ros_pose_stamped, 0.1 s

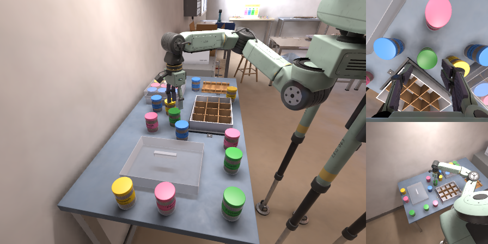R 706 -18 120, 0 0 -100, 70 -71 0, 66. Base. Camera 526 656 506, 18 -80 -58, -98 -21 -1
pose: {position: {x: 0.7059, y: -0.0177, z: 0.1201}, orientation: {x: 0.924, y: 0.381, z: -0.002, w: 0.001}}
gripper: {position: 0.0662}
base: {forward: 0.0000, left: 0.0000, turn_left: 0.000}

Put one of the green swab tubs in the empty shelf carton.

pose: {position: {x: 0.7139, y: -0.0115, z: 0.1200}, orientation: {x: 0.919, y: 0.394, z: -0.003, w: 0.001}}
base: {forward: 0.0001, left: 0.0000, turn_left: 0.000}
